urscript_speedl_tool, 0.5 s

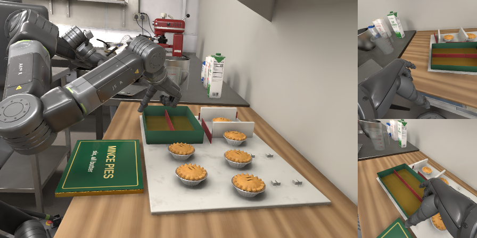R -49 243 812, -26 91 33, 79 0 62, 72, tips 16 -12 123, 15 106 124, 6 44 74, -10 41 65, -22 39 59. L -251 244 1073, 26 90 -33, -79 0 -62, 72, tips 16 12 123, 16 -106 124, 6 -44 75, -10 -40 66, -22 -39 60. Base. Camera 375, 2 33 95, 100 -7 0

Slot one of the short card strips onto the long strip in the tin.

speedl(in_tool([-0.003, -0.002, -0.001, 0.00, 0.00, 0.00]), a=5) # right
rq_move(65) # right
set_thumb([0.000, 0.000, 0.000]) # right
set_index([0.000, 0.000, 0.000]) # right
set_middle([0.000, 0.000, 0.000]) # right
set_ring([0.000, 0.000, 0.000]) # right
set_little([0.000, 0.000, 0.000]) # right
speedl(in_tool([0.003, 0.002, 0.001, 0.00, 0.00, 0.00]), a=5) # left
rq_move(65) # left
set_thumb([0.000, 0.000, 0.000]) # left
set_index([0.000, 0.000, 0.000]) # left
set_middle([0.000, 0.000, 0.000]) # left
set_ring([0.000, 0.000, 0.000]) # left
set_little([0.000, 0.000, 0.000]) # left
set_base([0.002, 0.010, 0.056])
